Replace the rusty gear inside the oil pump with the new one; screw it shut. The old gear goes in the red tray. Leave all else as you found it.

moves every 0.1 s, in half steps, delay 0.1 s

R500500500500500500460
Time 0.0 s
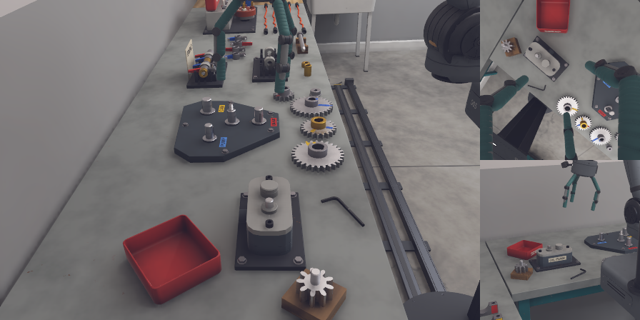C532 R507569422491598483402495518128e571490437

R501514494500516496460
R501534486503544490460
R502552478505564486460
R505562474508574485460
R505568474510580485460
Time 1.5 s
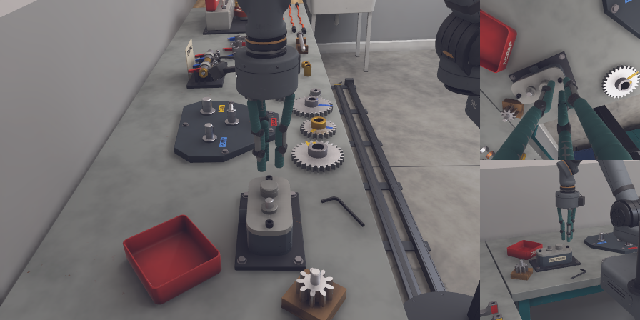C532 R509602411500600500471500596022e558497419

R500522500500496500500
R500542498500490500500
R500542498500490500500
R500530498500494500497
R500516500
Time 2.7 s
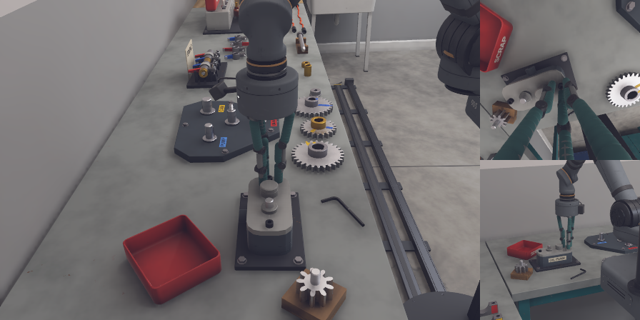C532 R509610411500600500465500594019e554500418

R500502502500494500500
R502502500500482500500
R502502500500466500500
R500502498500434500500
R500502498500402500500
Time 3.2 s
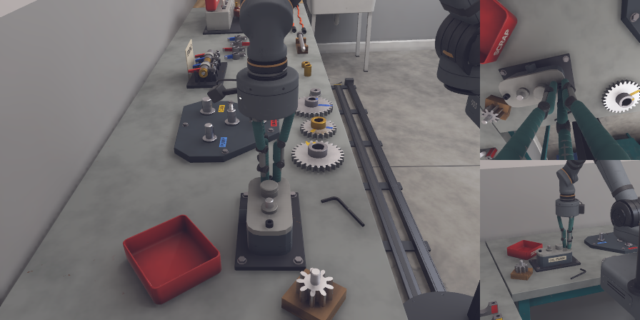C532 R509610411500600500451500587012e554500418

R500502498500388500500
R500502498500384500500
R500500498500384500500
R500500498500382498500
R500500498500384498500
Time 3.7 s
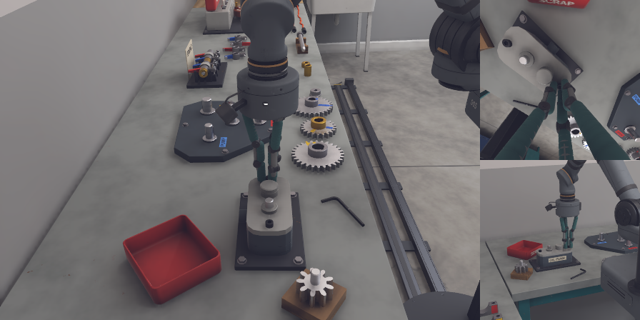C532 R509610411499600500400499503012e554500421

R500500498498384500500
R500500498498384500500
R500500498500384500500
R500500498500384500500
R500500498500384500500
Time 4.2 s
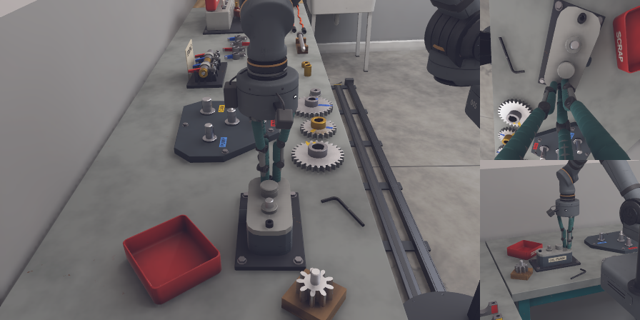C532 R509610411500600500452500412012e554501423

R500500498498386500500
R500500498498384500500
R500500498500384500500
R500500496500386500500
R500500496500384500500
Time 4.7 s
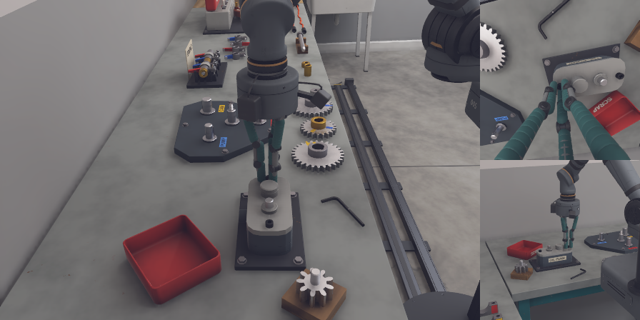C532 R509610411500600500557500418012e554501425

R500500498500384500500
R500500498500384500500
R502500498500384500500
R502500496500384500500
R502500496500386500500
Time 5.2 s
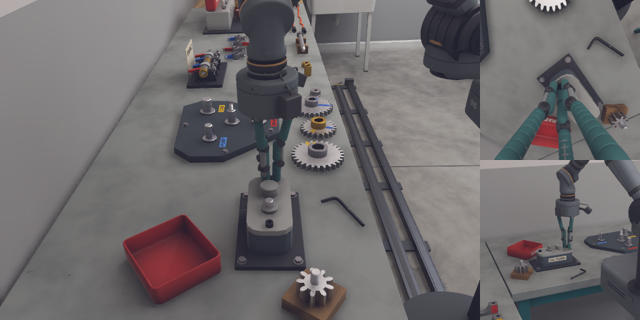C532 R509610411500600500599500514012e554502427

R502500496500384500500
R502500498500394500500
R502500496500434500500
hold
hold
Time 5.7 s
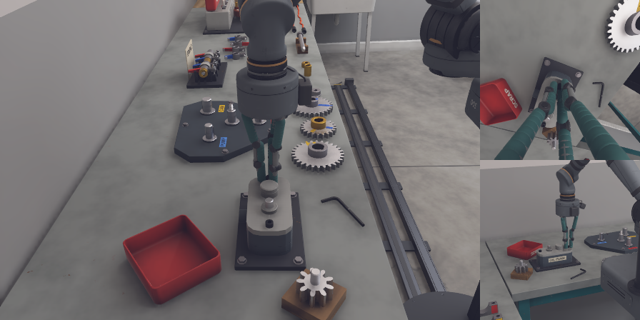C532 R509610411500600500547500588012e554503428

hold
R502500496498506500510
R502496496498516500507
R500486498500540498500
R498476502500566498500
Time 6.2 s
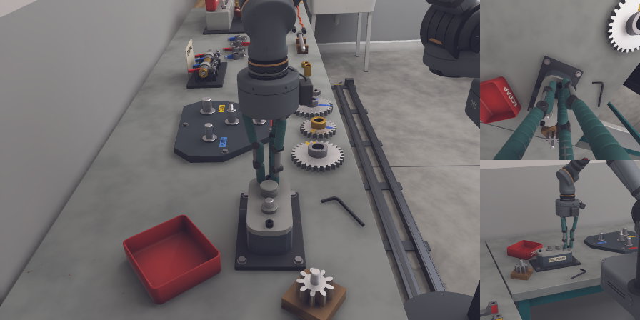C532 R509610411500600500550500587020e555503428

R498474502500590500500
R498478500500608502500
R498488500500616500500
R498498500500616498500
R500502502500616500500
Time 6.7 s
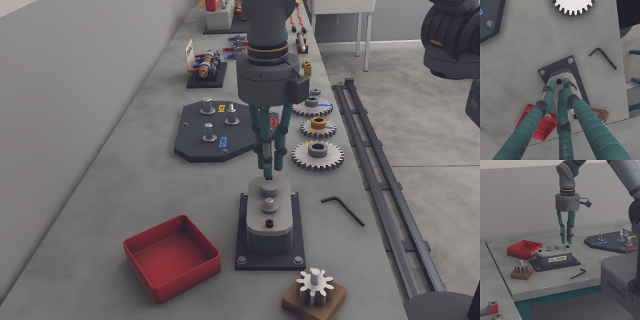C532 R509605411500600499598500517019e556500428

R500500500500616500500
R500498500500618500500
R500500500500618500500e500500498
R500500500500616500500
R500500502500616500500
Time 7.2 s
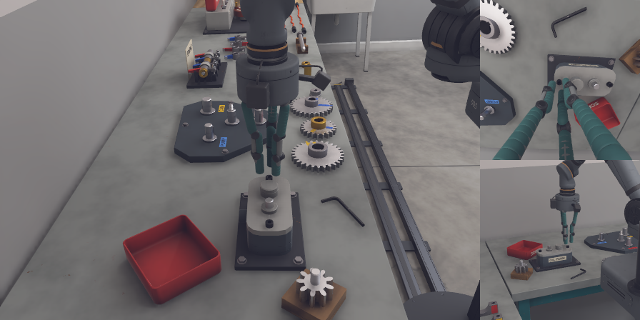C532 R509605411500600500559500419019e556499426

R500500500500616500500
R500500500500616498500
R498500500500616500500
R498500502500618500500
R500500500500616500500
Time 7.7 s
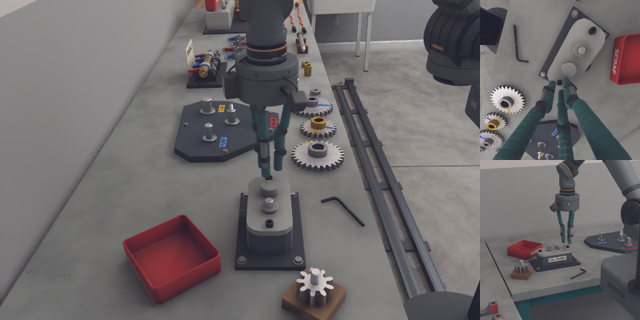C532 R509605411500600500454500411019e556499424

R500500500500616500500
R500500500502616500500
R500500500502616500500
R500500500500616500500
R500502500500616500500
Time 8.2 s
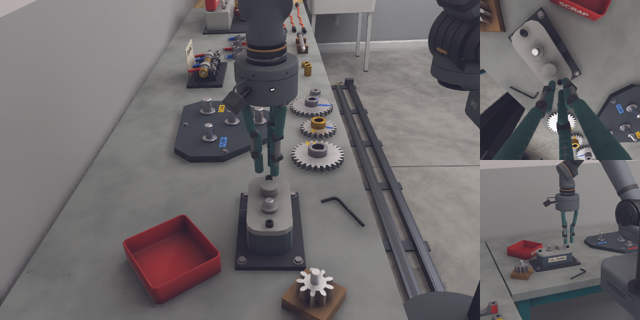C532 R509605411500600500400500502019e557498421

R500510500500618500500
R500520500500612500500
R500526500502590500500
R498532500502562498500
R498518500500534500500
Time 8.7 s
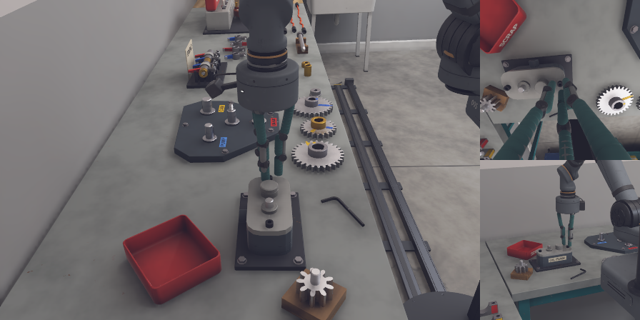C532 R509608411500600500449500586019e555499418

hold
hold
hold
R500502502500490500481
R500502502500474500500
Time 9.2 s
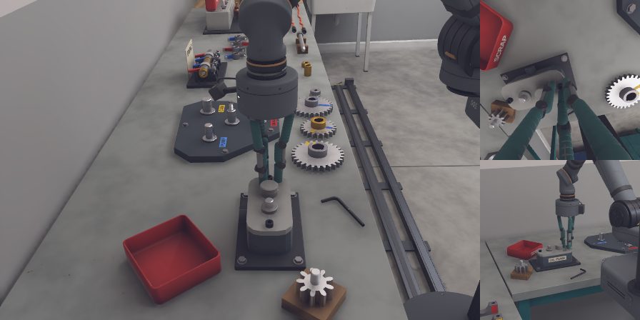C532 R509610411500600500463500593019e554500417

R500502502502436500500
R498500500500400500500
R498500500500386500500
R498500500500384500500
R498500500500384502500
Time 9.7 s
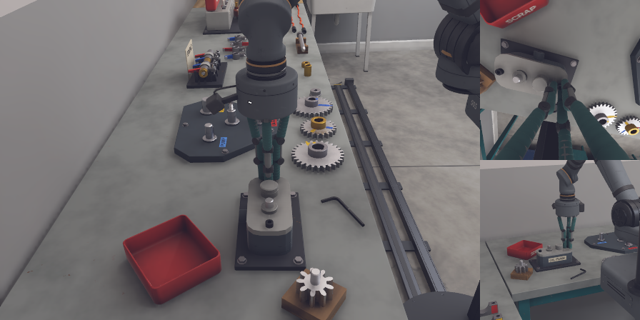C532 R509610411500600500413500549012e554500419

R500500500500384502500
R500500500500382500500
R498500500500382498500
R498500500500382500500
R500500500498384500500
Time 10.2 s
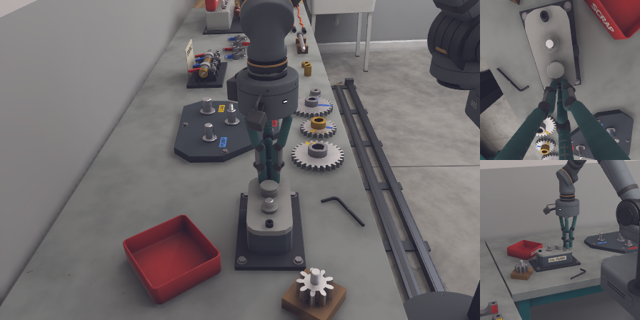C532 R509610411500600501418500443012e554500421

R500500500498384500500
R500500500500382500500
R500500500500382500500
R500500500500384500500
R500500500500384500500
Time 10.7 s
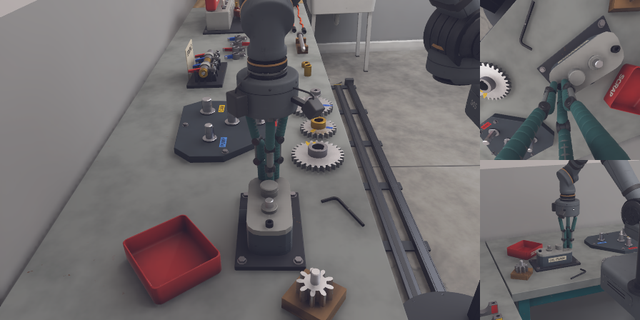C532 R509610411500600500515500401012e554501424

R500500498500382500500
R500500498500382500500
R500500500500384500500
R500500500500384500500
R500500498500382500500
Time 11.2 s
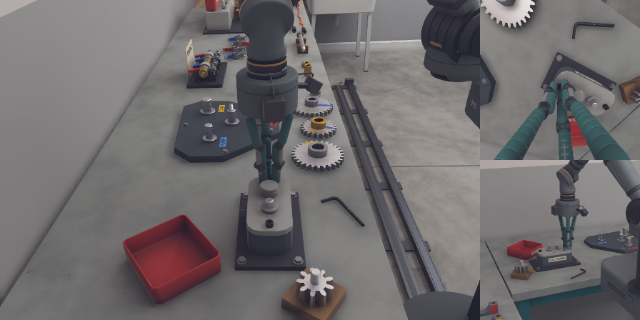C532 R509610411500600500595500470012e554502426

R500500498500382500500
R500500498500384500500
R500500498500382500500
R500500498500390500500
R500500498500434500500
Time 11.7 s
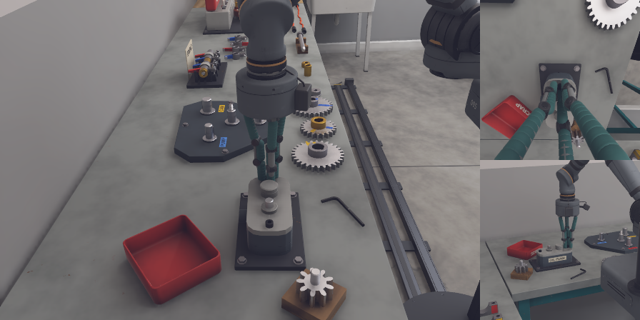C532 R509610411500600500569500573012e554503428

R500500498500476500500
hold
hold
R500500498500508500510
R500496498500518500507
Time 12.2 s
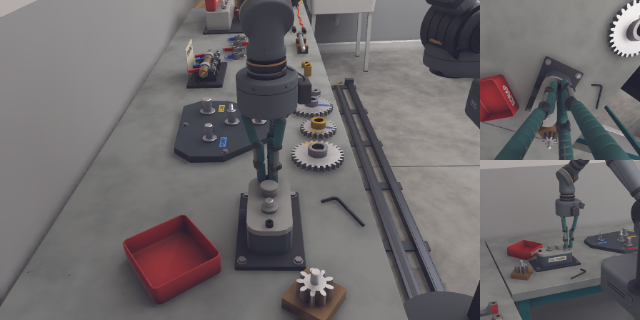C532 R509610411500600500543500590012e554503428

R500484500500540500500
R500474502500564500500
R500474502500586500500
R500482500500600500500
R498490500500606500500
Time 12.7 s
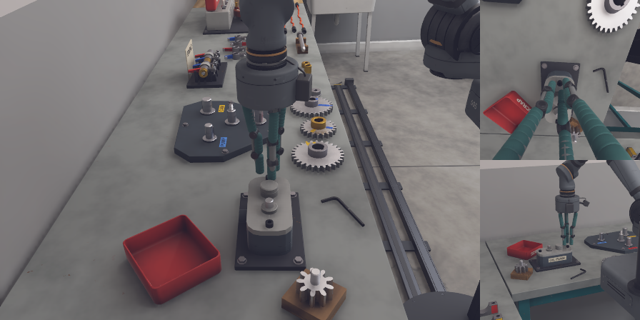C532 R509606411500600500580500560019e556501428

R500498500500608500500
R500500500500606500500
R500500500500606500500
R500500500500608500500e500500502
R500500500500606500500
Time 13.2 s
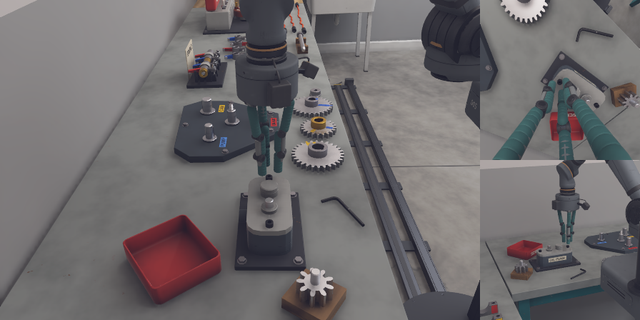C532 R509604411500600500593500463019e556500426

R500500502500606500500
R500500500500606500500
R500500498500608500500
R500500500500608500500
R500500500500608500500
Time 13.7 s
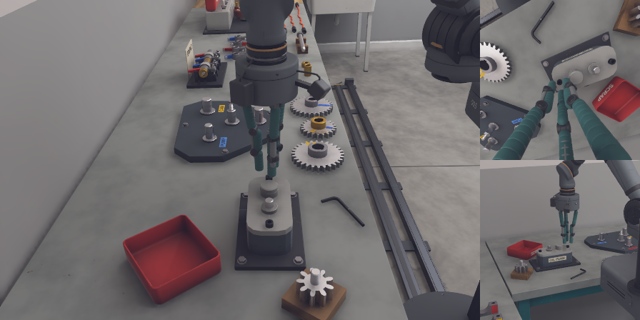C532 R509604411500600500518500402019e556499426

R500500500500606500500
R500500500500606500500
R500500500500606500500
R500500500500608500500
R500500500500606500500
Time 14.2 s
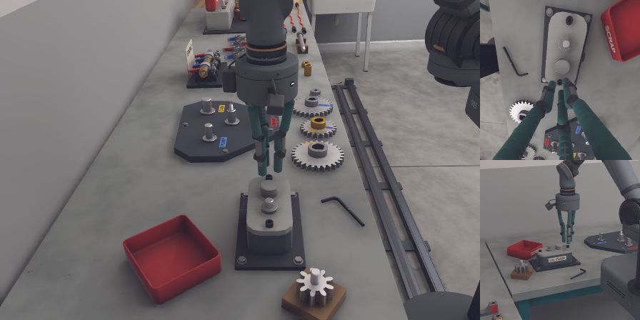C532 R509605411500600500425500434019e556498423

R500500500502606500500
R500500500502608500500
R500500500500608500500
R500502500500606500500
R500510500500606500500
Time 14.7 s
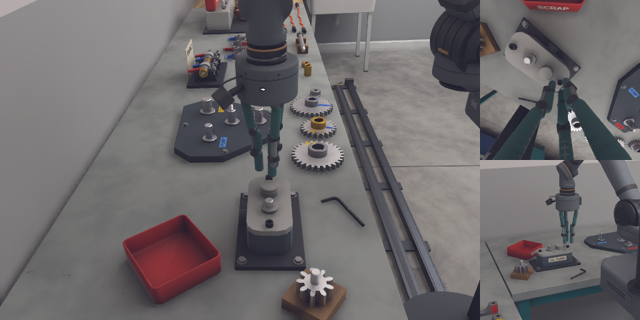C532 R509605411500600500404500529019e557498421

R500520500500604500500
R500526500500586500500
R500526500502560500500
R500516500502532500500
R500506500500510500500
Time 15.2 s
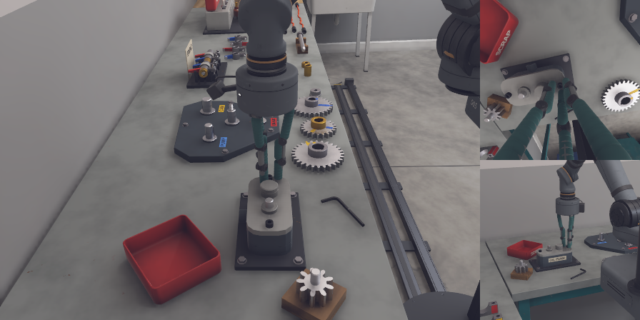C532 R509610411500600500459500591019e555500418

hold
hold
R500500500500490500481
R500500500500474500500
R500500500500438500500
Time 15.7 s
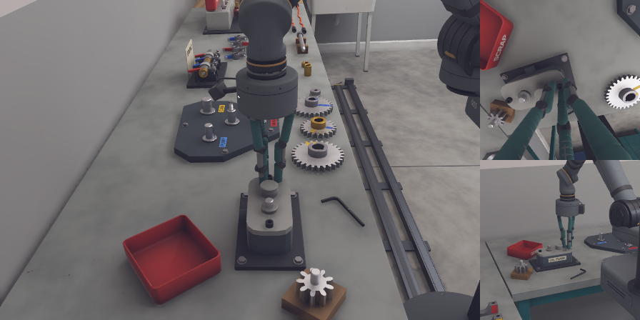C532 R509610411500600500460500592018e554500418

R498500500500402500500
R498500500500386500500
R498500500500382502500
R498500500500382502500
R498500500500382500500
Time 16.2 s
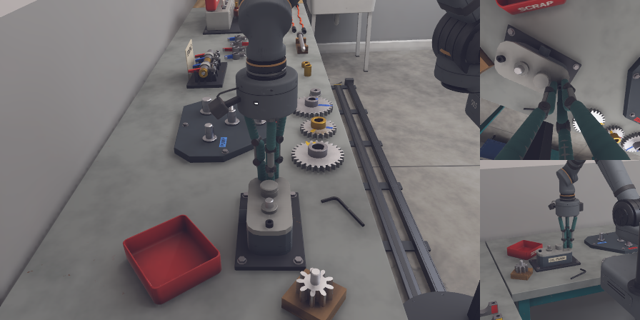C532 R509610411500600500404500529012e554500419

R498500500500384500500
R498500500500384500500
R500500500500382500500
R500500500498384500500
R500500500498384500500
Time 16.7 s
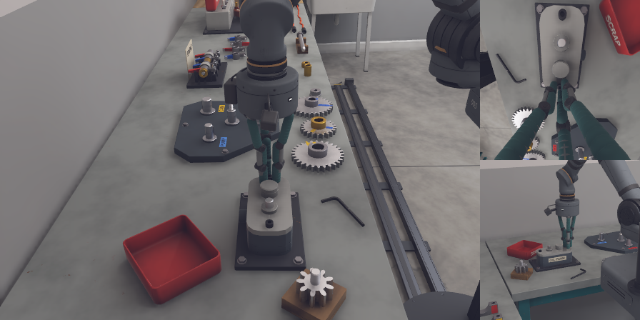C532 R509610411500600501432500426011e554500422

R500500500500384500500
R500500500500382500500
R500500500500382500500
R500500500500384500500
R500500498500382500500
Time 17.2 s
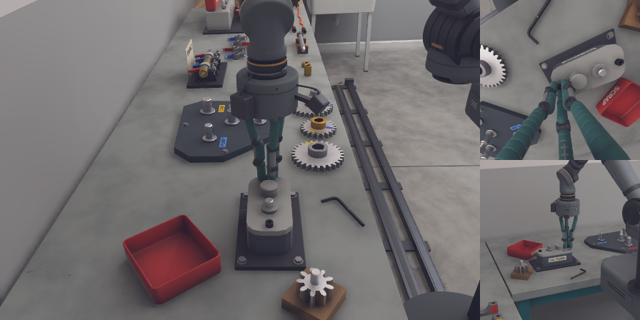C532 R509610411500600500536500407011e554501425

R500500498500382500500
R500500500500384500500
R500500500500384500500
R500500500500384500500
R500500498500384500500
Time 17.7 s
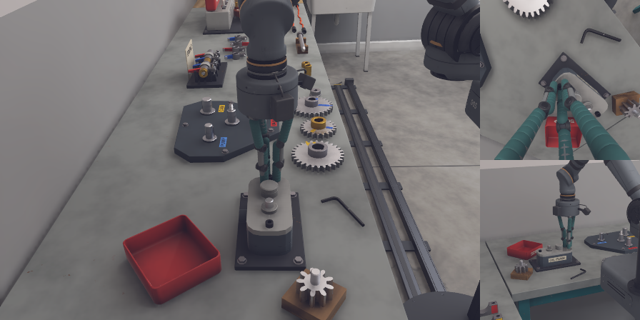C532 R509610411500600500600500492011e554502427

R500500498500382500500
R500500498500382500500
R500500498500392500500
R500500500500432500500
hold
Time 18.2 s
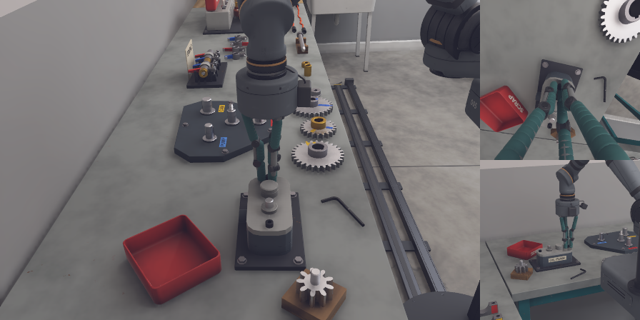C532 R509610411500600500554500584011e554503428

hold
R500500498500500500500
R500500498500500500510
R500498498500506500507
R500496500500516500500
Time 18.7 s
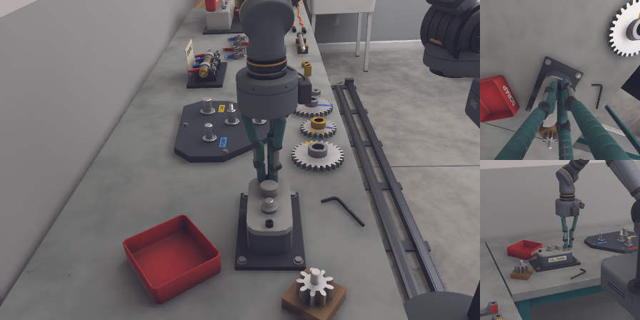C532 R509610411500600500544500590013e554503428

R500486502500538500500
R500476502500564500500
R500474500500586500500
R500480500500600500500
R498490500500606500500
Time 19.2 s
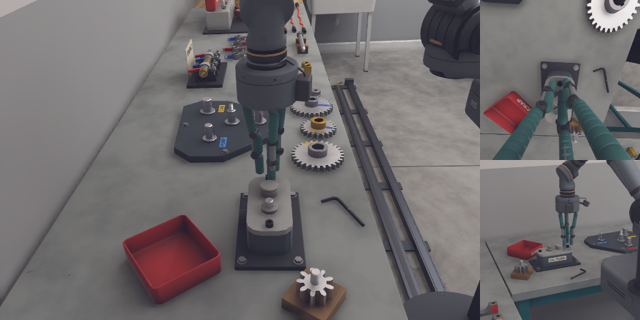C532 R509606411500600500580500560019e556501428

R500498500500608500500
R500500500500606500500
R500500500500606500500
R500500500500606500500
R500500500500606500500
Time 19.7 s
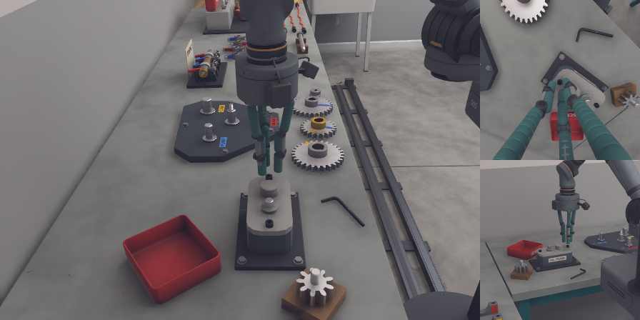C532 R509604411500600500593500463019e556499426

R500500500500608500500
R500500500500606500500
R500500500500608500500
R500500500500606500500
R500500500500606500500e500500498
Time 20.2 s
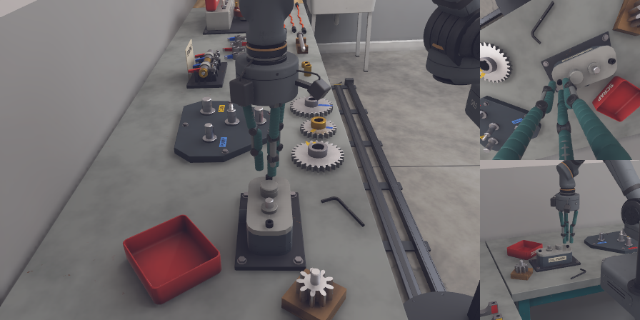C532 R509604411500600500517500402019e556499424

R500500500500608500500
R500500500500608500500
R500500500500606500500
R500500500500608500500
R500500500500608500500
